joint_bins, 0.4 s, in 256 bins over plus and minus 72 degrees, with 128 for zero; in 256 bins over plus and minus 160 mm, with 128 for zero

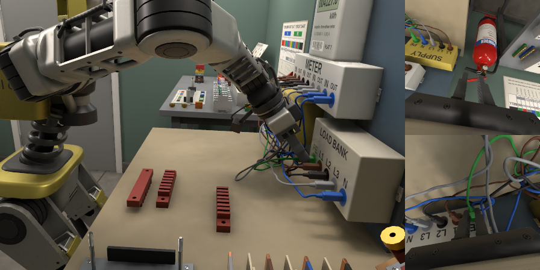R joints 113 34 -121 105 64 -60 85, 559 -155 87, 61 -5 -79, 8 100 0, 12. L joints 135 72 -109 112 89 -75 35, 482 327 266, 64 -5 -77, 8 100 0, 22. Torso joints 355. Base. Camera 305 -764 334, 6 95 -32, 100 -4 4

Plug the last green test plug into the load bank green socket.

128 128 128 129 128 127 129 62 128 128 128 128 128 128 128 50 128 128 128 128
